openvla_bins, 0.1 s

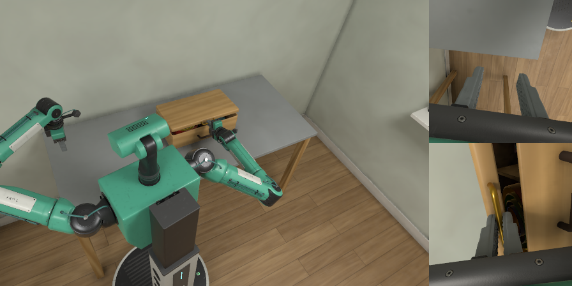R -32 -116 1870, -49 -44 75, 5 84 53, 8. L -655 5 1391, -10 65 75, 42 71 -56, 44. Base. Camera 2293, 11 -66 -75

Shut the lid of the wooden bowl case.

128 130 129 128 128 128 13 128 128 128 128 128 128 101 128 128 128
